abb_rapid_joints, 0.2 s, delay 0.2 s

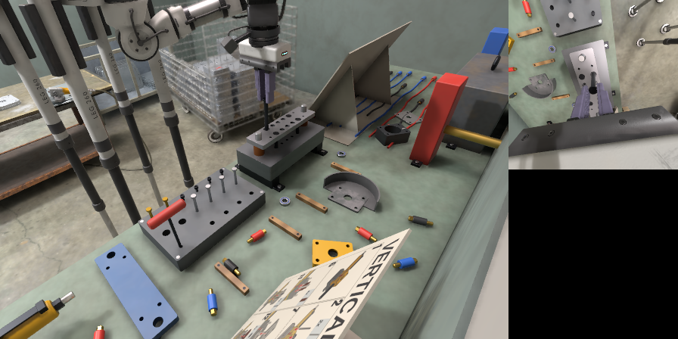R joints -55 101 76 115 75 97 42, 667 -29 1058, 1 0 -100, -97 25 -1, 15. Torso joints 668. Base. Camera 966 -596 1343, -41 67 -62, 87 48 -5
MoveAbsJ [-55.3,101.2,76.5,115.0,74.5,96.9,42.4], vmax, fine, tool0;
g_MoveTo 14.9;
Set_torso [668.2];
Set_base [0.0,0.0,0.0];

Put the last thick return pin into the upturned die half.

MoveAbsJ [-55.6,99.2,79.5,116.6,77.5,94.8,42.1], vmax, fine, tool0;
g_MoveTo 9.9;
Set_base [0.3,0.0,0.0];
